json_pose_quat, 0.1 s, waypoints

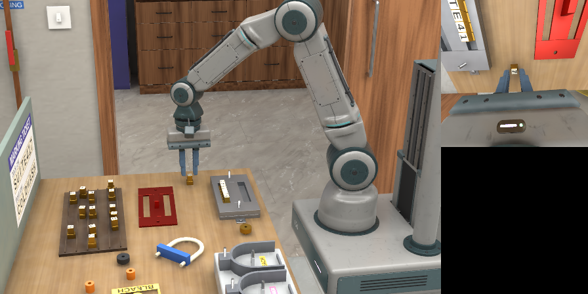R 445 -181 39, 0 0 -100, 100 3 0, 21. Base. Camera 578 1313 737, -13 -91 -39, -99 14 0
{"arm": {"position": [0.445, -0.181, 0.039], "rotation": [0.002, -0.696, -0.718, 0.000], "gripper": 0.021}, "base": [0.000, 0.000, 0.000]}

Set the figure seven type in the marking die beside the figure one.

{"arm": {"position": [0.444, -0.183, 0.029]}}
